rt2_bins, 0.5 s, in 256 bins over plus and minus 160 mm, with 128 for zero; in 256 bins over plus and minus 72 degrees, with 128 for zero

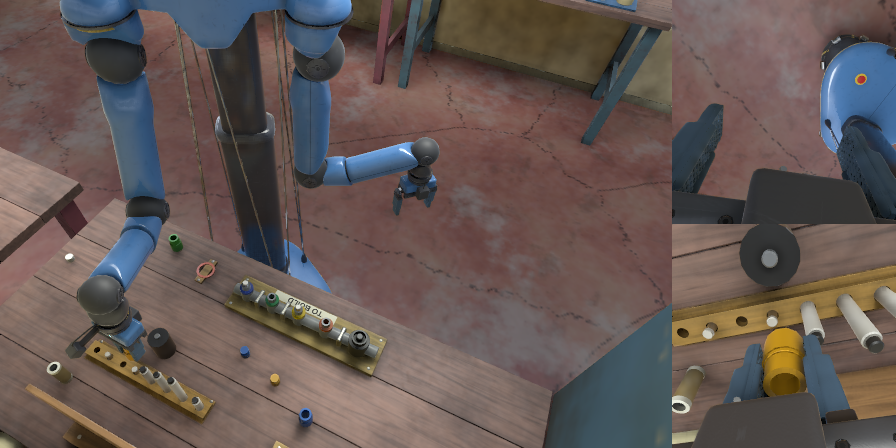R 551 -227 138, 7 -5 -100, 51 86 -1, 32. L 105 500 80, 0 0 -100, 26 -97 0, 94. Base. Camera 986 176 1135, -61 7 -79, 7 100 3

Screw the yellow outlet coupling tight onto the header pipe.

0 128 222 128 129 130 162 195 128 128 128 128 128 128 0 128 128 128
